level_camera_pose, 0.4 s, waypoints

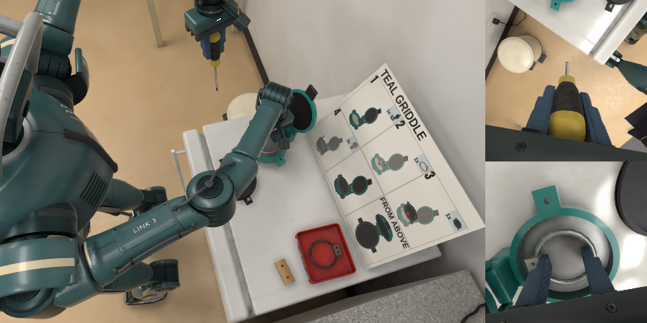R 106 855 478, 0 100 0, -87 0 -50, 38. L -44 631 603, 0 100 -1, -80 0 -60, 29. Base. Camera 1743, 4 90 43, 100 -4 0
R526714370500600500413500450038 L489658401500600499420500440029 B500500500

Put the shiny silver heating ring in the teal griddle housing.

R525715370499600500414499450046 L489658401500600499420500440000
